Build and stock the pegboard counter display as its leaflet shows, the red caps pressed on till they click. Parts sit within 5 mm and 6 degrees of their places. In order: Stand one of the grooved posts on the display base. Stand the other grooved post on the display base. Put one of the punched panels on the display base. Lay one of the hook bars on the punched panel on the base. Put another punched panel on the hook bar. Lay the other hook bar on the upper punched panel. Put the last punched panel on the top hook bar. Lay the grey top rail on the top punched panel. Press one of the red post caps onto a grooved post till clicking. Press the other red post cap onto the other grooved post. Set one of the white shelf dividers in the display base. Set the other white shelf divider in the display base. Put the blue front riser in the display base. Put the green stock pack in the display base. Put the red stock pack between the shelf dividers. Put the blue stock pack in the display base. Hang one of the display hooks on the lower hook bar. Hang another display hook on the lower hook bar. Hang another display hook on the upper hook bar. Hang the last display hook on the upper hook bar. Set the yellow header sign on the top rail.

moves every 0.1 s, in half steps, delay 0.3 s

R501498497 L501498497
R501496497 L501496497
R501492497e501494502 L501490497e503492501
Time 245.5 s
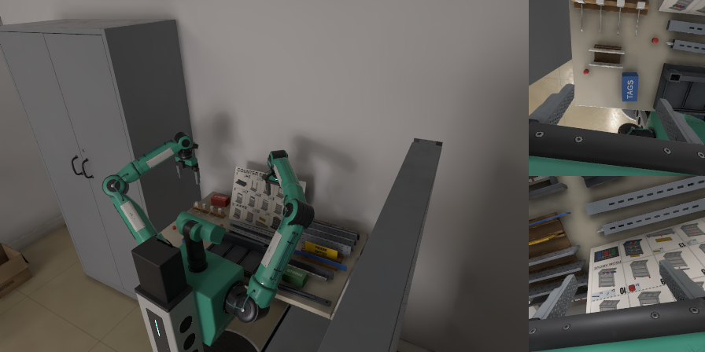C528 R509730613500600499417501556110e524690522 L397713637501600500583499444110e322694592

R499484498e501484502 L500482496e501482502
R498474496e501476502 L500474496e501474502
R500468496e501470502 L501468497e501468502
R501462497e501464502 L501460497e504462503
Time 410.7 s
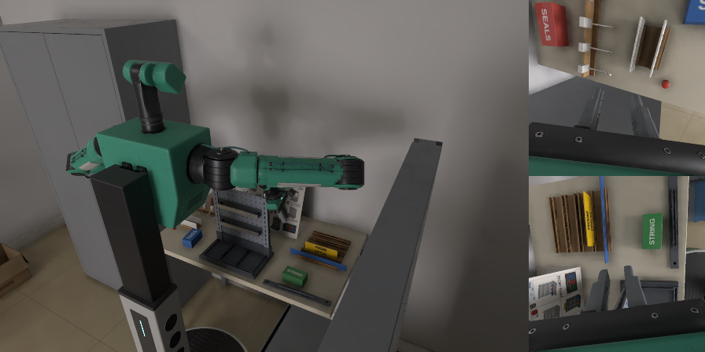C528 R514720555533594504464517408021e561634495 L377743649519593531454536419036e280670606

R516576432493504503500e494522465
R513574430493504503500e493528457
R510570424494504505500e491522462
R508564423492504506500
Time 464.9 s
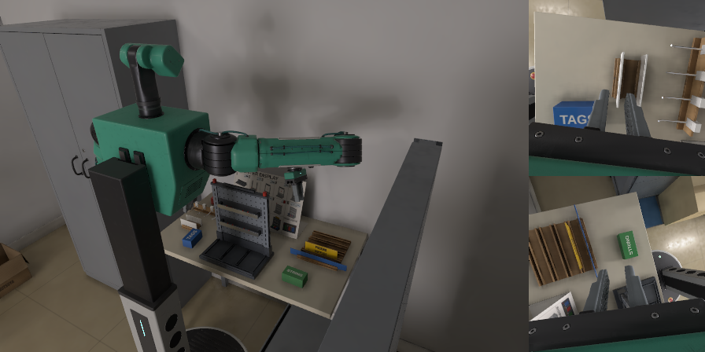C528 R529703564513591461444474421022e560619508 L388757633478597512551501586022e317700584

hold
hold
hold
hold
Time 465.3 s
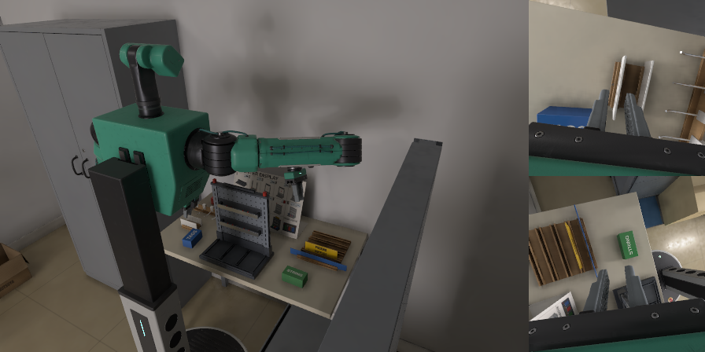C528 R529703564513591461444474421022e560619508 L387765634477597512547500588022e318701582

L499512503
L498528505502500499500
L498536505
L496540506502502499500
L495536504
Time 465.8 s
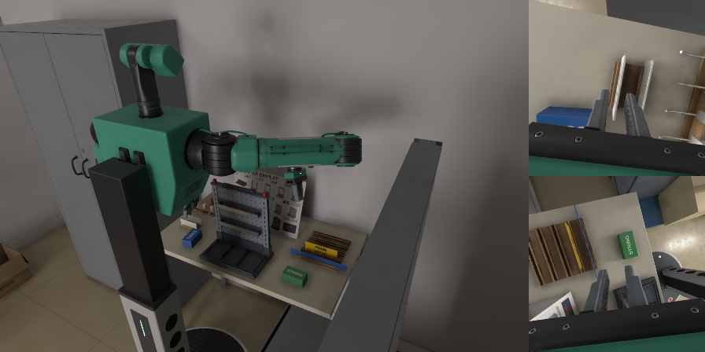C528 R529703564513591461444474421022e560619508 L387766634477597512547500588022e319702582

L495532503500500500491
L496526500
L496520500e503500505
L497510499
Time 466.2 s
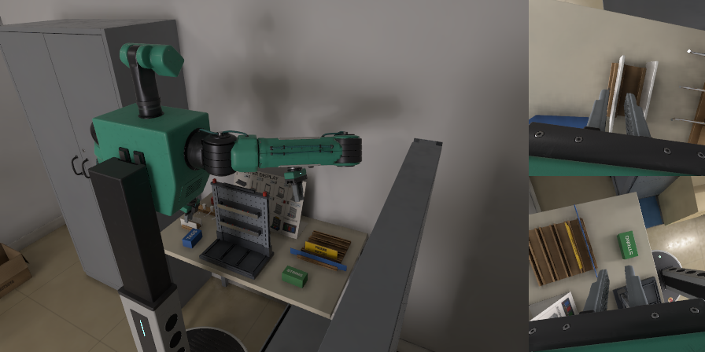C528 R529703564513591461444474421022e560619508 L386774635477597513548499588022e320702581

hold
hold
L499498498502500499487
hold
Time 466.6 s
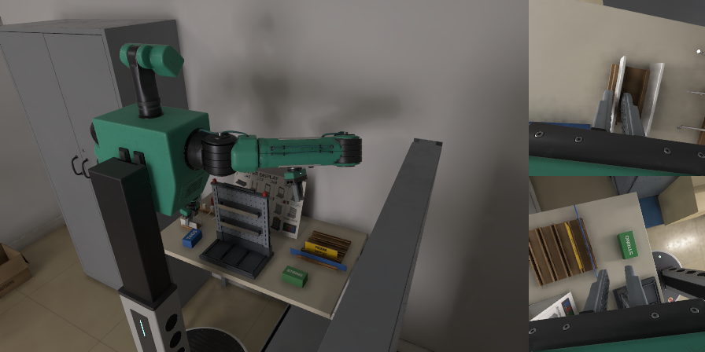C528 R529703564513591461444474421022e560619508 L386779636477597513547499588013e321703581

hold
hold
L497492499
L497478499
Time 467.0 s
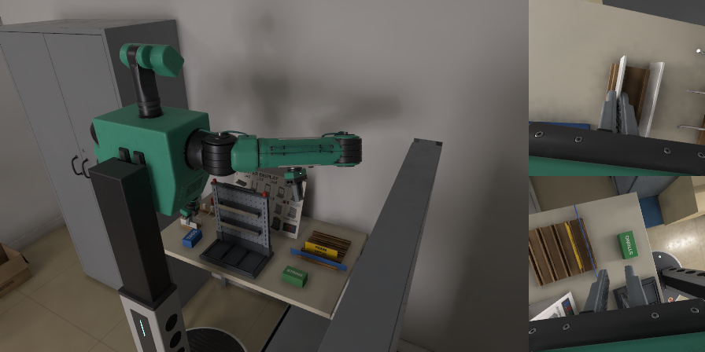C528 R529703564513591461444474421022e560619508 L386779636477596514547499588003e321703581

L497468499
L497466499
L500476500
L499488498
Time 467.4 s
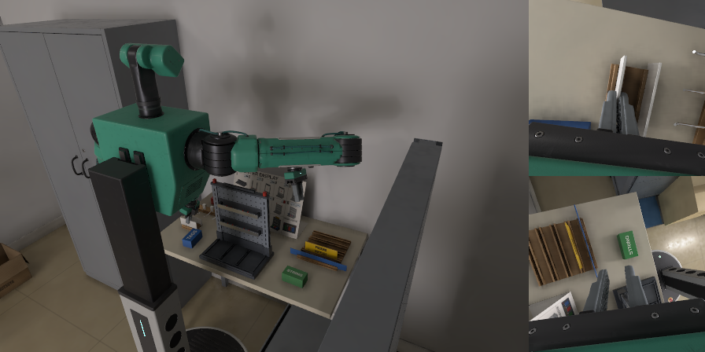C528 R529703564513591461444474421022e560619508 L386777636478597514547498588003e320703581

hold
hold
hold
L499482498500502500500
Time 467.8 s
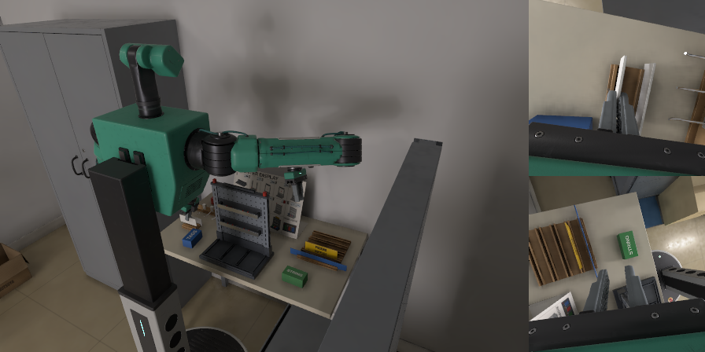C528 R529703564513591461444474421022e560619508 L386772636478596514547499588003e319702581

L501462497500504500500
L504444489502508499500
L510436480504514498500e481488507
L520448464505522497500e479490503
L527468449509528496500e483494493
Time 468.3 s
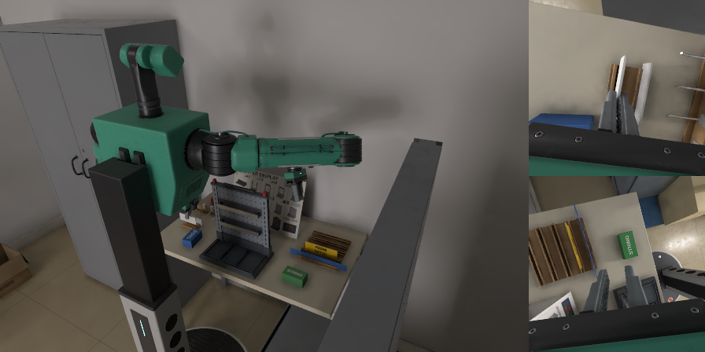C528 R529703564513591461444474421022e560619508 L386768635478596514549499587003e318702582

L529488435512532497500e485500483
L530498428510534497500e489502481
L530502419509534500500e493502481
L530502415508536503500e498504481
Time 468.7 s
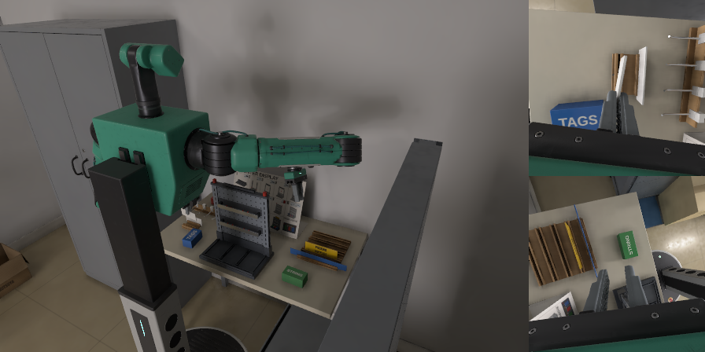C528 R529703564513591461444474421022e560619508 L390757628483596522562493578003e314700581

L529498413506536504500e503506483
L527496414503536507500e509508487
L529494422500536509500e521510492
L535496430498534510500e530514497
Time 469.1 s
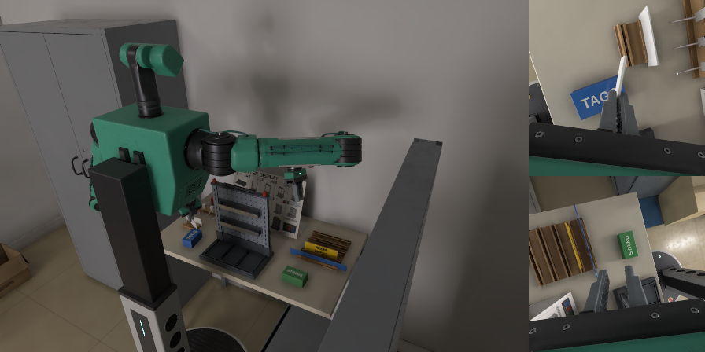C528 R529703564513591461444474421022e560619508 L397757611490594533580488559003e312700577

L540498441496534511500
L543500451496534511500
L547504460494534512500
L551508467493534512500
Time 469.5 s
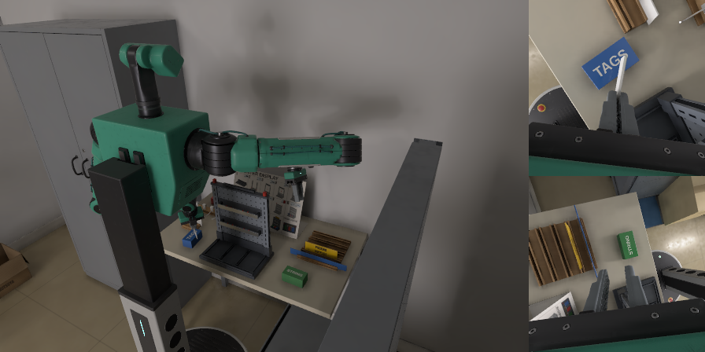C528 R529703564513591461444474421022e560619508 L405757594493593536594493535003e315702575

L554510474493534512500e561512522
L556512478493534512500
L558514483492534511500
L557514486492534511500
